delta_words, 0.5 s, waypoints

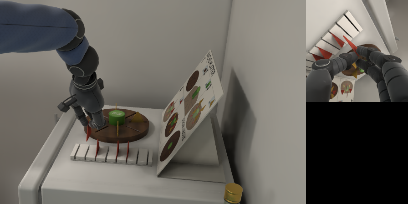R -149 493 990, -1 85 53, -68 -39 62, 0, tips 0 -9 176, 15 8 178, -15 7 178. Camera 607, 2 39 92, 100 -6 0

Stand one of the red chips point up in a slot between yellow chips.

R right 39 up 72 away 85 cw 11 tipleft 1t500501499i500499499m500500499
